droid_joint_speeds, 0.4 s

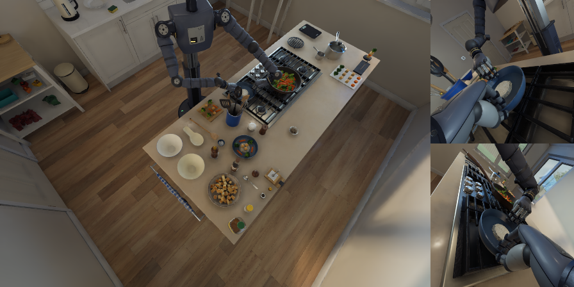R joints 44 5 -78 83 52 -39 -11, 421 205 989, 5 24 -97, 18 95 24, 2, tips 15 39 124, 21 56 126, 3 56 126, -13 59 121, -27 50 109. L joints 34 44 -24 50 95 -105 -116, 462 393 989, -6 -24 -97, 25 94 -25, 2, tips 14 -39 124, 19 -55 126, 4 -56 126, -13 -58 122, -28 -50 109. Torso joints 905. Base. Camera 1322 -398 2210, -38 19 -91, 39 92 3

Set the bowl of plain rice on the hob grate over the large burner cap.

[0.00, 0.00, 0.00, 0.00, 0.00, 0.00, 0.00, 0.83, 0.000, -0.016, 0.000, -0.001, 0.020, -0.002, 0.000, 0.017, -0.002, 0.000, 0.017, 0.000, 0.000, 0.029, 0.000, 0.01, 0.00, 0.00, -0.01, 0.00, 0.00, -0.01, 0.84, 0.002, 0.017, 0.000, 0.001, -0.019, -0.002, 0.000, -0.014, 0.000, 0.000, -0.012, 0.000, -0.001, -0.030, 0.000, 0.000, 0.000, 0.000, 0.000]
